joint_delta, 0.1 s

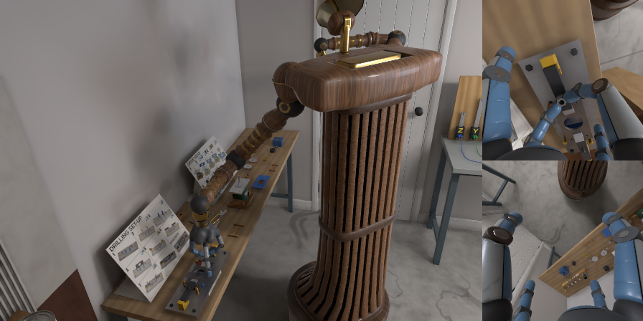R joints 62 104 -78 131 109 -90 25, 497 -230 531, 0 0 -100, 71 71 -1, 195, tips 0 -110 179, 109 0 179, 0 109 179, -109 0 179. L joints 30 44 100 104 -43 -94 -65, 41 733 71, 0 0 -100, -32 -95 0, 16, tips 0 17 162, 121 0 175, -1 -19 163, -121 0 174. Torso joints 527. Base. Camera -1193 1049 1195, 82 -35 -46, -43 -90 -8

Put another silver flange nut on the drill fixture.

L501500499500500498498485t500498499i500500500m502506496r501500501 B500500500
